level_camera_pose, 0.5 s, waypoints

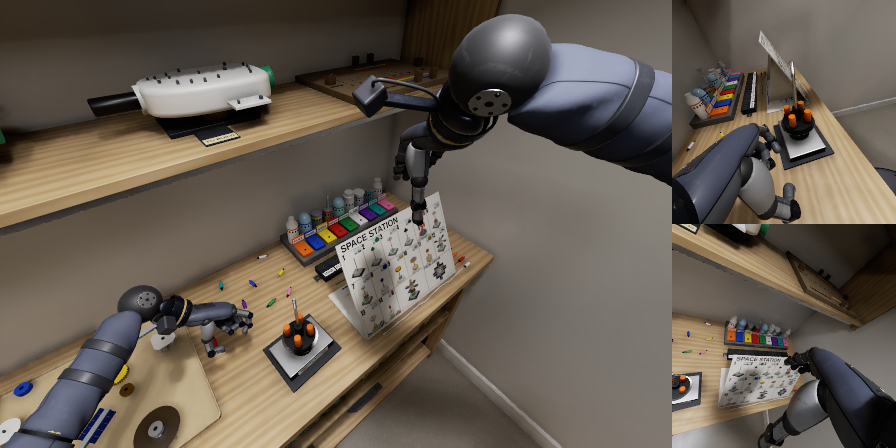R 114 248 362, 0 100 0, -3 0 100, 96, tips 15 -12 123, 21 106 124, 4 106 125, -13 107 122, -28 104 102. L -237 642 315, 32 89 -31, -70 0 -72, 29, tips 16 -16 107, 16 -76 108, 6 -43 74, -10 -40 66, -22 -39 60. Base. Head -2 41. Camera 775, 0 65 76, 100 0 0
R528562340500600500497500600096t500500500i500500500m500500500r500500500l500500500 L441660329532589469430500428029t500500500i500500500m500500500r500500500l500500500 B500500500 E500500

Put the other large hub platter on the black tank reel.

L402677303535589470435500424026t501497499i500502500m500500501l501500500
